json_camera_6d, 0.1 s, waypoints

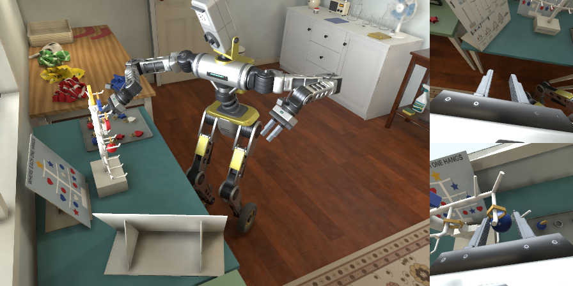R -533 -118 1492, -75 66 2, -44 -52 73, 52. L 208 -30 1276, -64 75 16, -39 -50 77, 36. Base. Camera 1026, 2 -82 -58
{"right": {"position": [-0.533, -0.118, 1.492], "rotation": [-0.495, -0.534, -0.686, -0.443, -0.524, 0.728], "gripper": 0.052}, "left": {"position": [0.208, -0.030, 1.276], "rotation": [-0.658, -0.437, -0.613, -0.389, -0.499, 0.774], "gripper": 0.036}, "base": [0.000, 0.000, 0.000]}

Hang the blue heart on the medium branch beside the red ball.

{"right": {"position": [-0.503, -0.145, 1.499], "rotation": [-0.555, -0.576, -0.600, -0.367, -0.478, 0.798], "gripper": 0.052}, "left": {"position": [0.208, -0.030, 1.276], "rotation": [-0.660, -0.437, -0.612, -0.388, -0.499, 0.775], "gripper": 0.036}, "base": [0.000, 0.000, 0.000]}
